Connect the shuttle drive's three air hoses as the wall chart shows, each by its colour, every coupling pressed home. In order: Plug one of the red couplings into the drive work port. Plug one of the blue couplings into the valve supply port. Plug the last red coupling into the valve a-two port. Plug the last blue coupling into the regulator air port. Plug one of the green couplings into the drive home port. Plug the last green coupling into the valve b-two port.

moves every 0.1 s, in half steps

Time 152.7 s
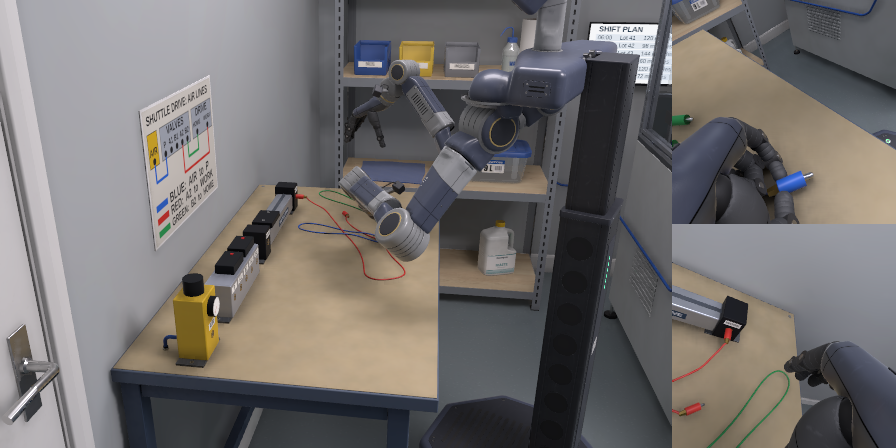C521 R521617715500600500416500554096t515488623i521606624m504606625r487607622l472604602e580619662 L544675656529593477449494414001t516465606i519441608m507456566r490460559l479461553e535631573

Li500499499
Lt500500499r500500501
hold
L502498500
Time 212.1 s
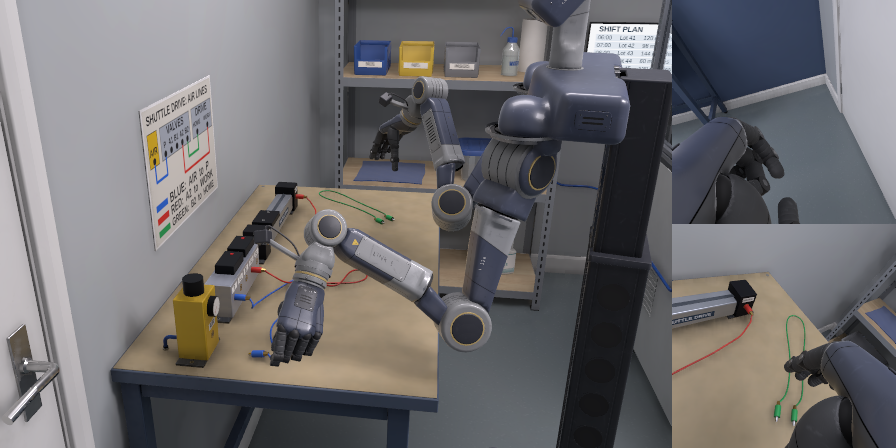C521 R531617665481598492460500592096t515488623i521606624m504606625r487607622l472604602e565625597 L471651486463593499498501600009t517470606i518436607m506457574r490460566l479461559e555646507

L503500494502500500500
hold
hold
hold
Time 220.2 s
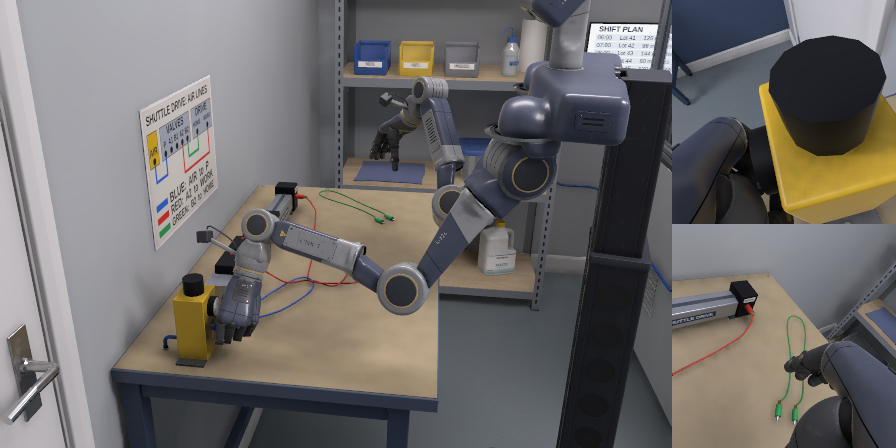C521 R531617664481598492460500592096t515488623i521606624m504606625r487607622l472604602e565625596 L441666526468593518503482598000t514457605i519450607m506455562r490457556l478458550e530634517

L524498497t505488493m500501502
L528498497
L530498497m500500501
L536498494i502512491
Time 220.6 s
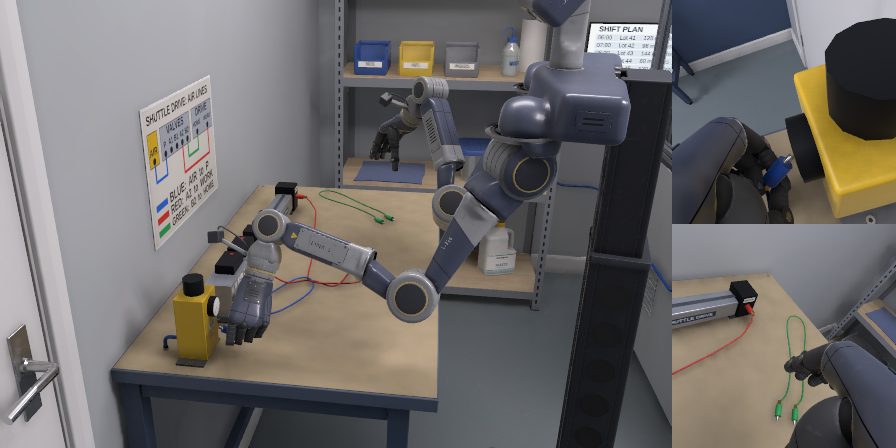C521 R531617664481598492460500592096t515488623i521606624m504606625r487607622l472604602e565625596 L447666525468593518503482598000t514457605i520450607m506455564r490457557l478459552e534637516

L544498493e529518487
L548498493
L548500493i502512491
L544500493t505487493
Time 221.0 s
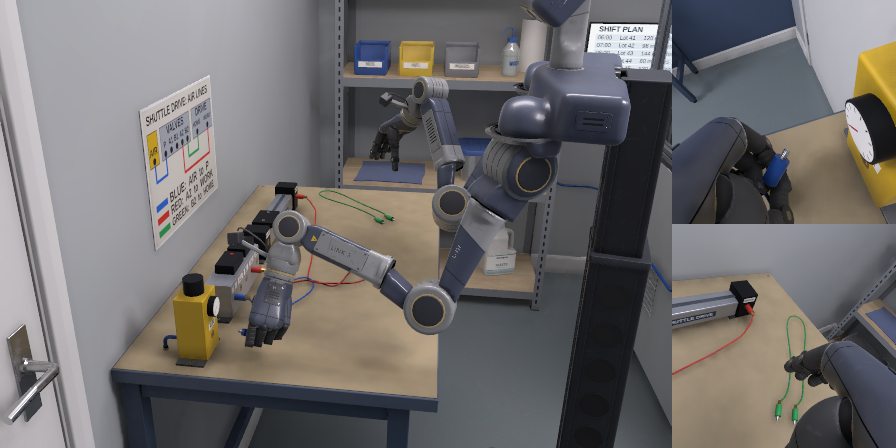C521 R531617664481598492460500592096t515488623i521606624m504606625r487607622l472604602e565625596 L457666523468593518503482598000t515456605i520452607m506455564r490457557l478459552e542642514

L538498494t504495498i501504497m500500501r500500501l501500501
L522498498t503498500i500501499m500501503r500501503l501501502
Lt503500500i499499500m500501505r500502504l501501504
Lt504496498i498503498m500501505r500502504
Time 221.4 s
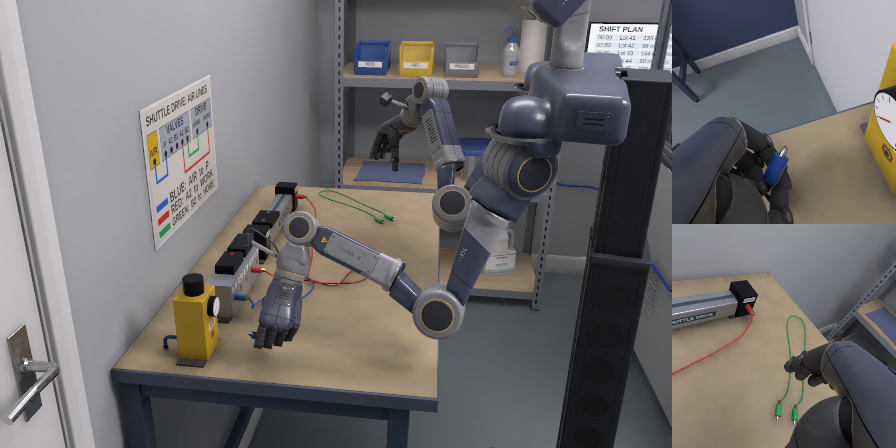C521 R531617664481598492460500592096t515488623i521606624m504606625r487607622l472604602e565625596 L461666522468593518503482598000t514457606i520449608m506456568r490459560l479460555e546644514

Lt506485490i502514489m500500502r500500502
Lt507479485i504519484m500499499r500499499l500500499
Lt507480486i505518485m500499498r500499497l500500498
Lt506484490i503515489m500500498
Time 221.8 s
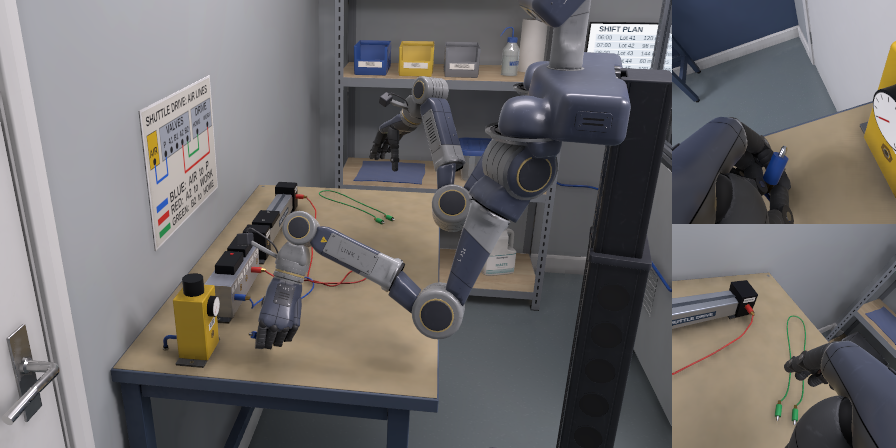C521 R531617664481598492460500592096t515488623i521606624m504606625r487607622l472604602e565625596 L461666522468593518503482598000t514457606i519449608m506456567r490458560l479460554e546644514

Lt506486491i503513490m500500499r500500499
hold
Lt505489492i503510492m500500497r500499497l500499498
Lt504491494i502508494
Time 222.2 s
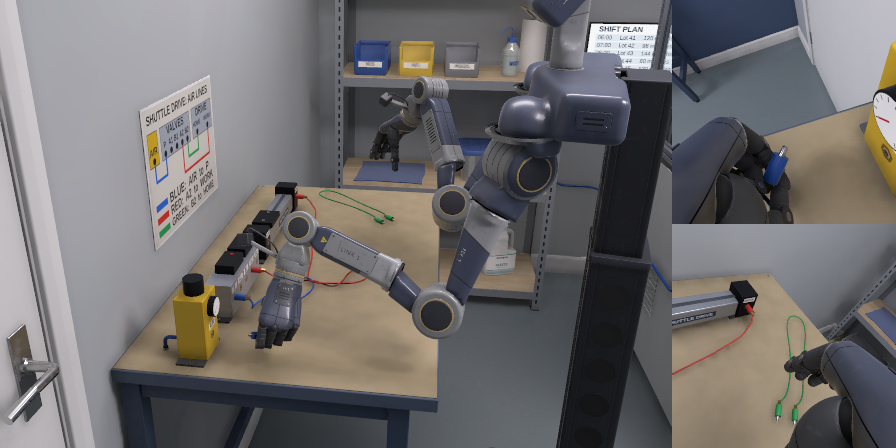C521 R531617664481598492460500592096t515488623i521606624m504606625r487607622l472604602e565625596 L460666522468593518503482598000t514457606i519449608m506456565r490458558l478459553e546644514

Lt504493494i502507494m500500497l500499498
Lt504494495i502505495m500499497r500499498l500499498
Lt504497497i502503497r500499498l500499498
Lt503501500i501499500m500499497r499499498l500499498
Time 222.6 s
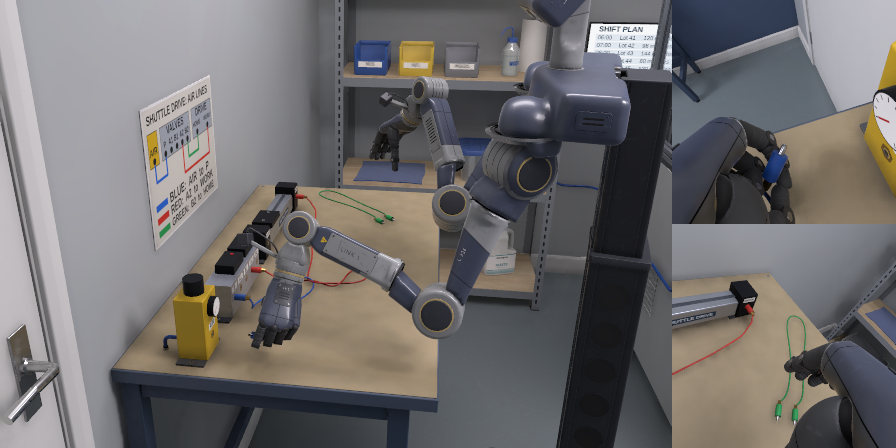C521 R531617664481598492460500592096t515488623i521606624m504606625r487607622l472604602e565625596 L460666522468593518503482598000t515457605i522449607m506455561r490457555l478458550e546644514

Lt502501500m500500501r499500500l501500500
Li499499500m500501504r500501503l501501503
Lm500501505r500501504l501502504
Lm500501504r500501504
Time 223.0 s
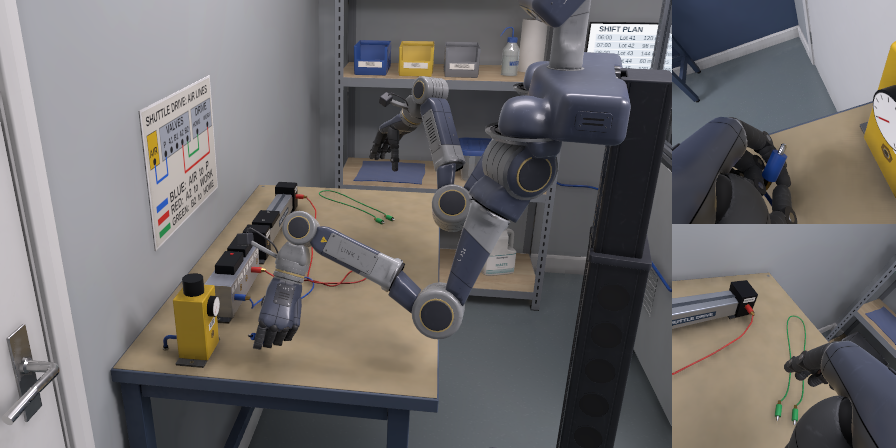C521 R531617664481598492460500592096t515488623i521606624m504606625r487607622l472604602e565625596 L460666522468593518503482598000t516459605i520447608m506456565r490458558l478459553e546644514

Lm500500503l500501502
Lt501498499i500502499m500500503
Lt503487492i503512491r500500501l501500501
Lt504480485i504520484m500500499r500500499l501500500
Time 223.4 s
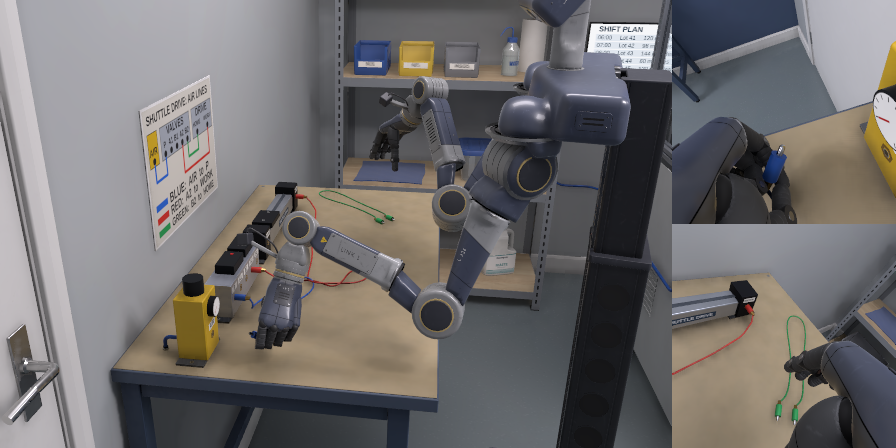C521 R531617664481598492460500592096t515488623i521606624m504606625r487607622l472604602e565625596 L460666522468593518503482598000t516458605i519448607m507456567r490458560l478460554e546644514

Lt503485489i504515489m500500497r500499497l501499498
Lt503489493i504510493
Lt502494496i503506496m500500497r500499497l500499498
Lt501496498i502506497m500500497l500499498
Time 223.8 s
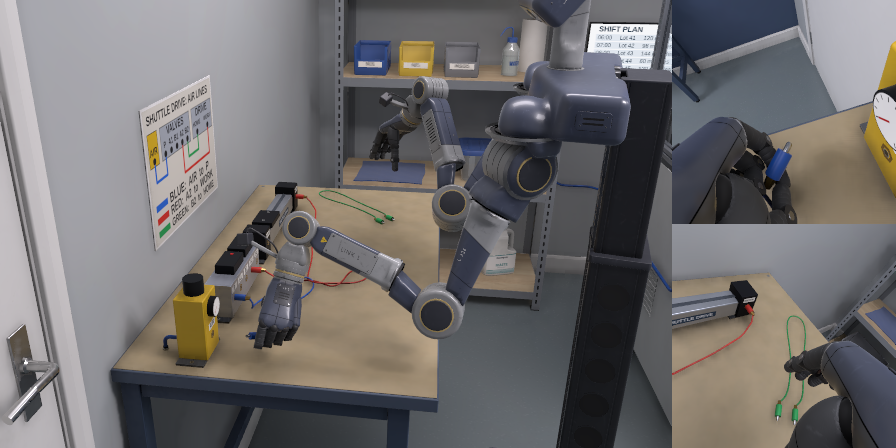C521 R531617664481598492460500592096t515488623i521606624m504606625r487607622l472604602e565625596 L460666522468593518503482598000t517458605i522449606m507456563r490457557l478459552e546644514

Lt503485490i503515489m500499498r500499498
Lt505477481i501521483m500499500r500500499
Lt507475479i504523479
Li506524478
